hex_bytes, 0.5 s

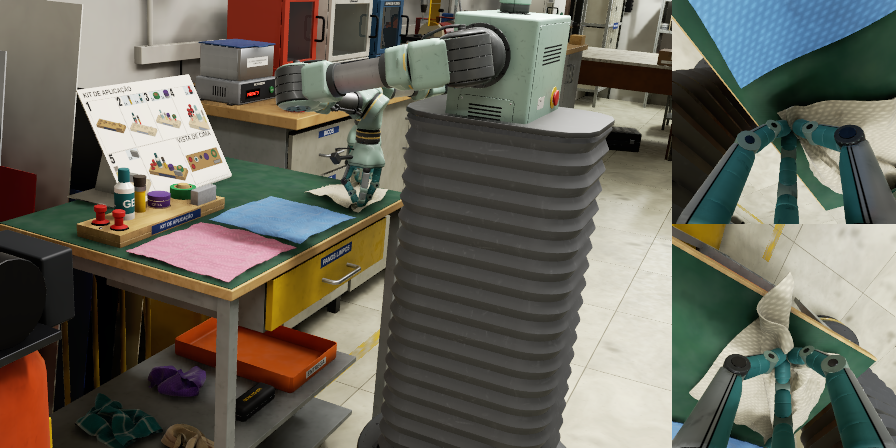R 105 552 2123, 1 100 0, 88 -1 -48, 0, tips 0 -6 145, 8 8 146, -6 2 140. L 103 554 1913, 0 100 0, -88 0 48, 6, tips 0 20 144, 6 4 147, -4 5 147. Base. Camera 1382, 2 31 95, 100 -6 0

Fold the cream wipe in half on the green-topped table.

7FC80780B8157FD7FFFFF80079E82486B8428437BC82583080C7F6800800800800D80800800800800800800800800800800800800
